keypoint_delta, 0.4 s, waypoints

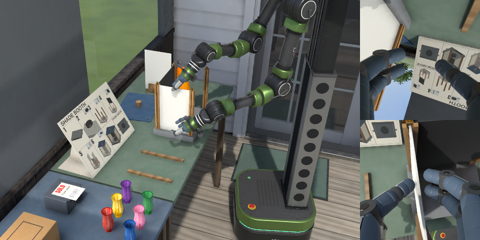R -11 1009 1854, -50 80 33, 39 -12 91, 11, tips 0 -15 145, 12 13 146, -12 13 147. L -4 1154 1715, -62 56 56, -54 21 -81, 38, tips 0 28 145, 12 -27 146, -12 -27 147. Base. Camera 2123, 1 54 84, 100 -1 0

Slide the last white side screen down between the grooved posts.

R487465563485496486501491523t500490501i500510501m500511500 L501500500497501496501499504t500499500i500500500m500499500 B500500500
